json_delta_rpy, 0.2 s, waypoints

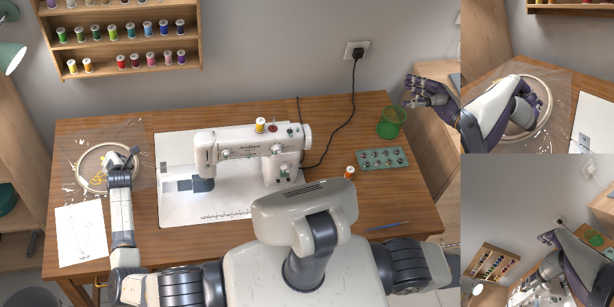R 515 -388 478, 44 89 -13, 87 -46 -18, 96, tips 15 -12 123, 21 106 124, 4 106 125, -13 107 122, -28 104 102. L 698 393 38, 49 -38 -79, -68 -73 -7, 0, tips 22 -44 80, 17 -48 124, 6 -43 74, -10 -40 67, -22 -38 60. Camera -271 192 1402, 57 -9 -82, -13 -99 1

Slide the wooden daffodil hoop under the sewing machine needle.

{"right": {"position": {"x": 0.0, "y": -0.1, "z": 0.0}}, "left": {"position": {"x": 2.3, "y": -2.2, "z": -5.0}, "thumb": {"thumb_x": 0.5, "thumb_y": 0.0, "thumb_z": 0.3}, "index": {"index_x": -0.6, "index_y": -0.7, "index_z": 0.4}, "middle": {"middle_x": 0.0, "middle_y": 0.0, "middle_z": -0.1}, "ring": {"ring_x": 0.0, "ring_y": 0.0, "ring_z": -0.1}, "little": {"little_x": 0.0, "little_y": 0.0, "little_z": -0.1}}}
